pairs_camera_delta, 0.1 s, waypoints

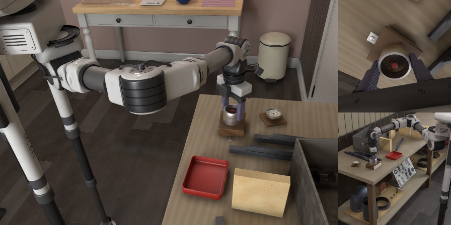R 208 -3 1028, 8 81 59, 54 46 -71, 58. Base. Camera 1489, -7 -80 -59

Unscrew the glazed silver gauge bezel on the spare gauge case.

position x=+1 y=+0 z=+0 rotation rx=-2.4 ry=-21.4 rz=-16.2 grip=-10 | base forward=+1 left=+0 turn_left=+0.0
